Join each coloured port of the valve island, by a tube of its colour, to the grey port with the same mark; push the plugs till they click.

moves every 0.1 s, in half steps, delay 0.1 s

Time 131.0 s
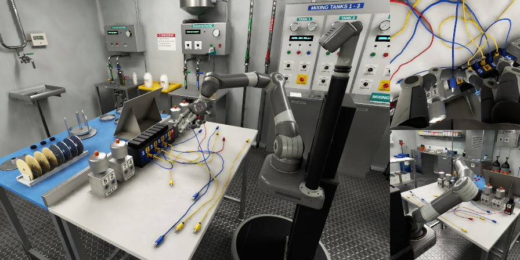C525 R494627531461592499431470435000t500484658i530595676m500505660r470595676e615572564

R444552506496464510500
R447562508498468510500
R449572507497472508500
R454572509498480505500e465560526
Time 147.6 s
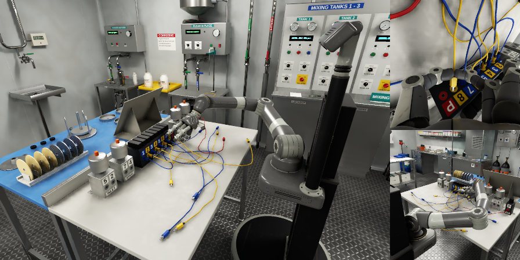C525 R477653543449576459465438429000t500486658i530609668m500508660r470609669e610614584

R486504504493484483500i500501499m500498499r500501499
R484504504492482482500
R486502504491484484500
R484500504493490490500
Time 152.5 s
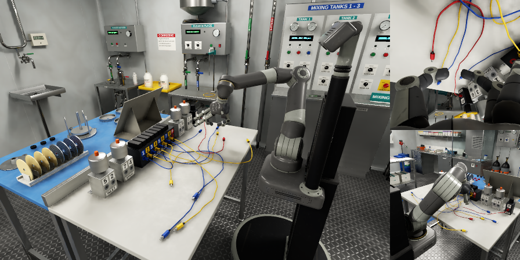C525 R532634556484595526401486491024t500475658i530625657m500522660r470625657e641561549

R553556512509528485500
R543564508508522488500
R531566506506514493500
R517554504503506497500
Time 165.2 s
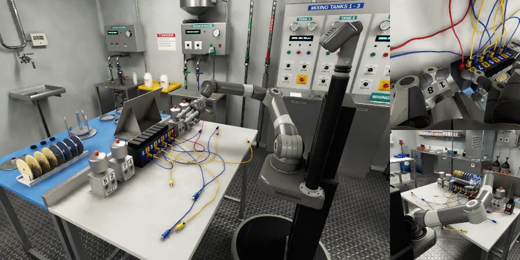C525 R492637568453584473461452421024t500475658i530625657m500522660r470625657e621596579

R549526559534500488500
R545536559533500486500
R537548552529500487500e517482488
R528552540523500492500
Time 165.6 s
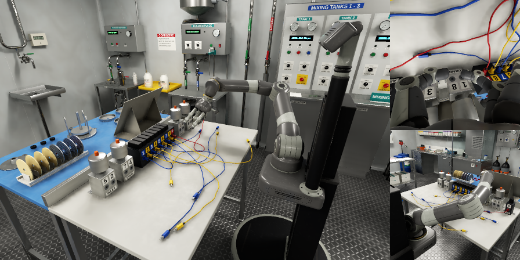C525 R503643582461592496458478412024t500475658i530625657m500522660r470625657e628586573

R515546526
R507532510504502498500
R501518502
hold
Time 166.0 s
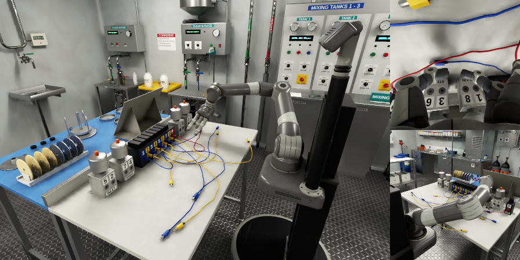C525 R507653589465593506457489410024t500475658i530625657m500522660r470625657e630587573

hold
hold
R499498492500502500500t500501500m500499500
R498496486499508498500
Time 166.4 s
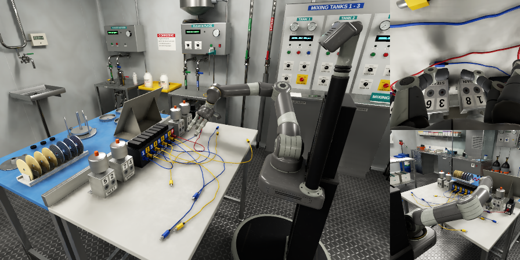C525 R507653589465593506457489411024t500475658i530625657m500522660r470625657e630587573

R499496483500516496500
R497498484500522496500
R497502482498528496500
R498504479498532494500e478480490
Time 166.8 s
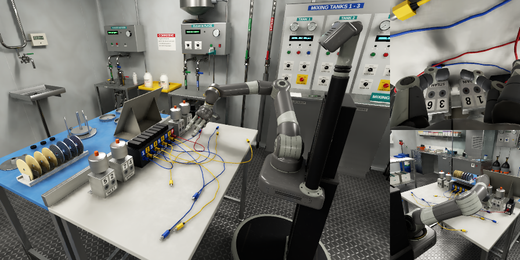C525 R507653585468594510444490417022t500476658i530625657m500521660r470625657e627583571

R498506479499532494500e475482491
R497510482499532494500
R497512484498530494500
R499512487498526494500
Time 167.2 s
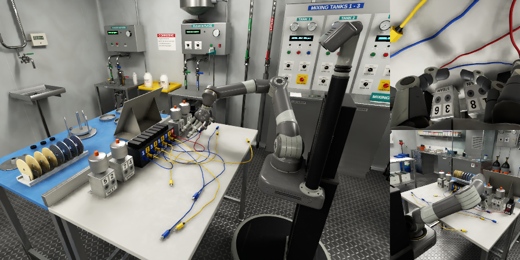C525 R506655581476596516425492434022t500476658i530625657m500521660r470625657e622579569

R498512490498524496500
R499512492498522496500
R497510493500518496500
R498510496501516497500
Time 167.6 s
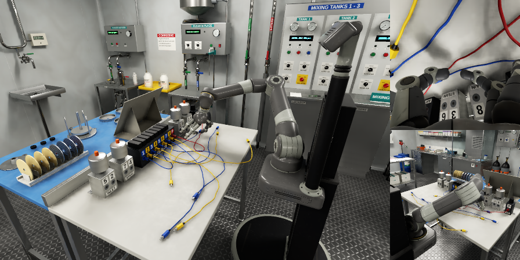C525 R506657579482597519414494449022t500476658i530625657m500521660r470625657e617576567

R499514494499514498500
R500518496499512498500
R500520496499506498500e492512508
R500520496
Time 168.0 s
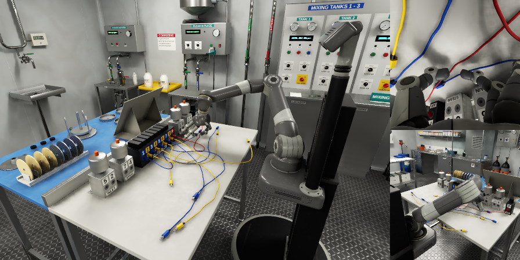C525 R506661578486597521409496458022t500476658i530625657m500521660r470625657e613576567

R499516498
R499510498
R500504500
hold
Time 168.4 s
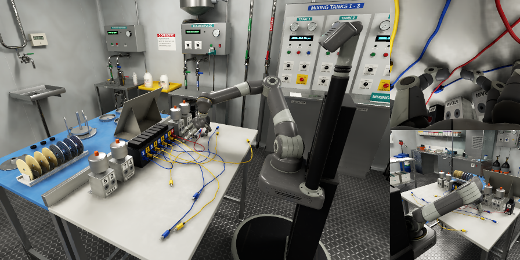C525 R506664577486597520409496458022t500477657i530625657m500521660r470625657e612578568

hold
Rt500504501m500495500
hold
Rm500495500
Rt500503501m500495500
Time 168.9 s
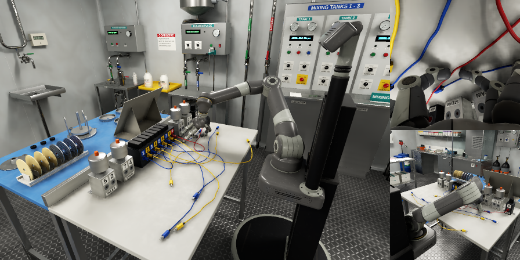C525 R506664577486597520409496458015t500480657i530625657m500518660r470625657e612578568

Rt500503501m500495500
Rm500495500
Rt500503500m500495500
Rt500504500m500495500
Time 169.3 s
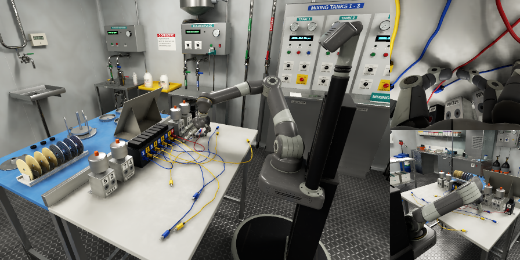C525 R506664577486597520409496458006t500483658i530625657m500512660r470625657e612578568

Rt500504500m500495500
Rt500504500
Rt500504501m500495500
Rm500495500
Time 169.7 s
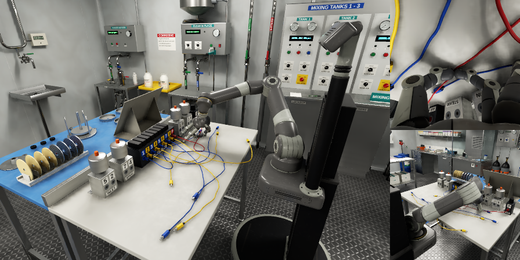C525 R506664577486597520409496458000t500486658i530625657m500508660r470625657e612578568

R504500500500502500500t500504500
R512494502t500500499m500498499
R524490505499508503500t500503498i500498502m500494496r500498502
R534488509499514503500t500505496i500493506m500490494r500493506
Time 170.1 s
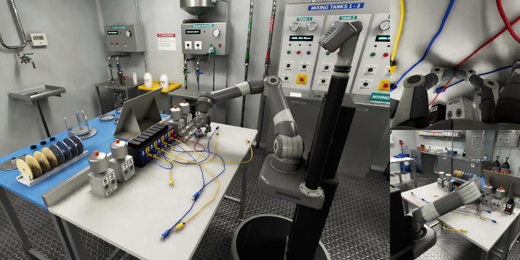C525 R507663578486597520409496459000t500487659i530625657m500506661r470625657e613577568

R543490510499518503500t500505498i500493506m500493496
R545492509500520504500t500504498i500492506r500492506
R545494509500520504500i500492506r500492506e546498496
R546498511497518503500i500492506r500492506e542500495
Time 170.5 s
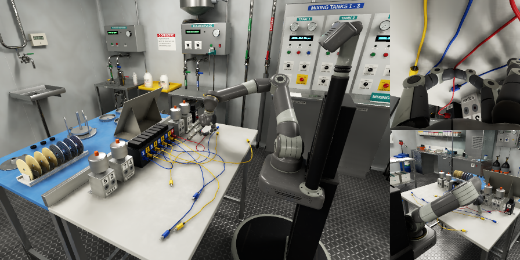C525 R517661580486596522404492473000t500487659i530616664m500506661r470617664e622574566

R541502511497518503500i500492505r500492505e539498494
R538504508499516503500i500492505r500493505e532498493
R528508505500510500500i500493504r500494503e524500496
R517510504i500494503r500495503
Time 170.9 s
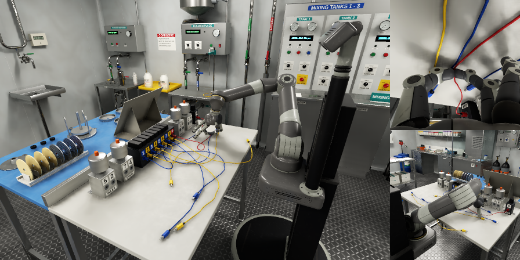C525 R526661582486596523402489485000t500487659i530607670m500506661r470608670e631574565

R508508503500502500500r500497501
Ri500498501r500498501
Ri500498501r500497501
Rt500505497i500495503m500492495r500495502
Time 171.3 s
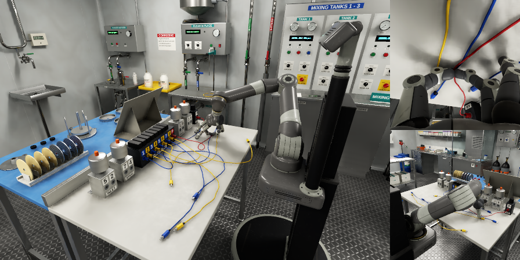C525 R527662582486596523401489487000t500487658i530603672m500506661r470603672e633575565

Ri500494504m500491495r500494503
Rt500504497i500497502m500493495r500499501
Rt500497498i500506497m500502497r500510495
Rt500490500i500518487m500513498r500520488
Rt500488501i500518488m500516499r500520487
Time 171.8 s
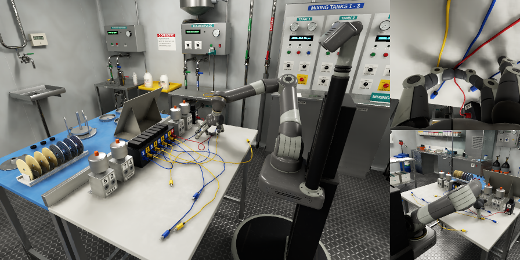C525 R527662582486596523402489486000t500487658i530603672m500506661r470601673e634575565

Rt500488502i500516488r500515488
Rt500490501m500507501r500509492
Rt500493500
Rt500495500
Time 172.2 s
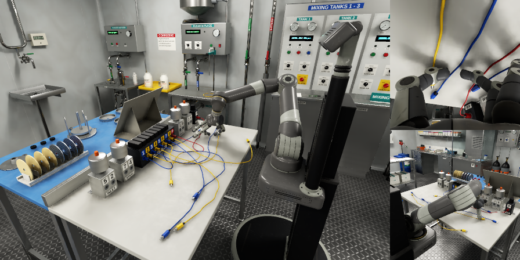C525 R527662582487596523401490487023t500475658i530624658m500522660r470622659e633575565

Rt500497500
hold
Rt500500501
Rt500501500
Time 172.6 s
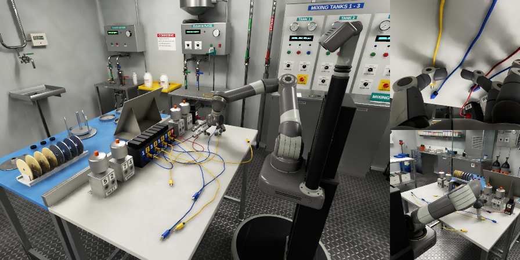C525 R527662582487596523401490487027t500471658i530624657m500522660r470624657e633575564

R500494500t500502500
R498484501t500502500
R488470503500498500500t500503500
R475456507500496500500
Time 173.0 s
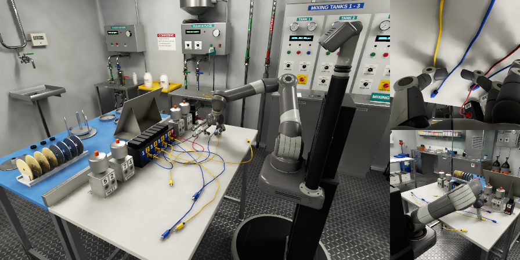C525 R527661582487596523401490486026t500473658i530624657m500522660r470624657e633574564

R469458509501486502500
R473474509503474501500
R479488507503468503500e505516511
R481492506503466503500e509522516
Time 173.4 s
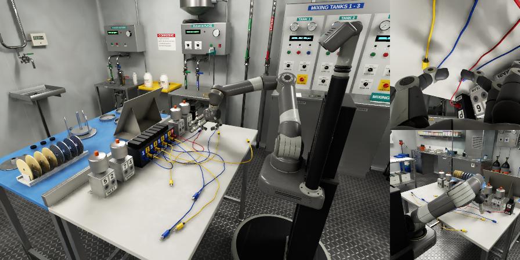C525 R522653584484596522404489475024t500475658i530624657m500522660r470624657e630572563

R483494507503466503500e507518512
R481496506503464503500
R481496506503464503500
R482496508503466503500
